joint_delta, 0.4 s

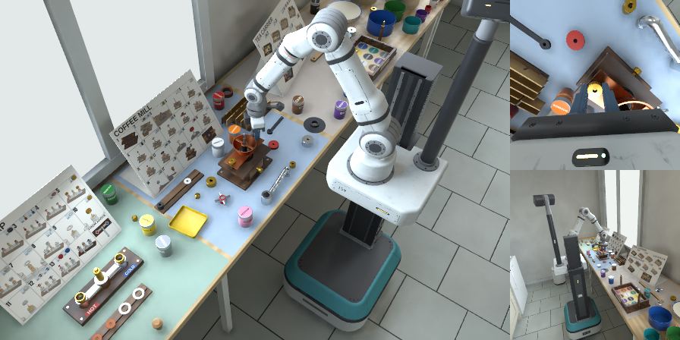R joints 78 28 122 0 29 146, 150 -431 122, 0 0 -100, 70 71 0, 24. Torso joints 595. Base. Camera 1116 265 1410, -50 -36 -78, -59 81 0

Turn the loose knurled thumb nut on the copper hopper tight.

R501500501500500499515
